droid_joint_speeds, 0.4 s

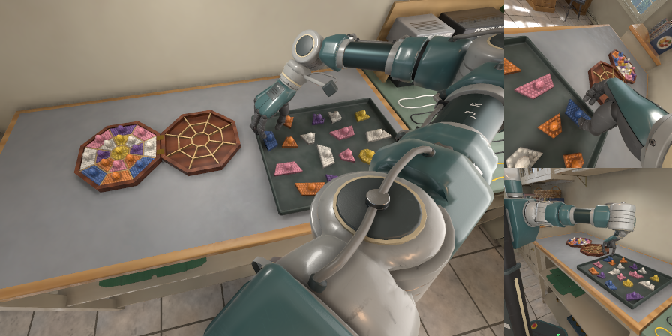R joints 70 97 -86 100 128 -65 -84, 368 -408 859, 1 0 -100, 29 96 0, 36, tips 15 21 124, 24 72 125, 6 72 125, -10 40 67, -22 39 60. Torso joints 636. Base. Head -46 57. Camera 100 -56 1343, 37 -39 -84, -72 -69 0

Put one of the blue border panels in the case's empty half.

[-0.02, -0.02, -0.03, -0.05, 0.02, 0.03, -0.06, 0.70, 0.000, 0.011, 0.000, 0.000, -0.011, 0.000, 0.000, -0.010, 0.000, 0.000, 0.000, 0.000, 0.000, 0.000, 0.000, 0.000, 0.000, 0.000, 0.000, 0.00, 0.00]
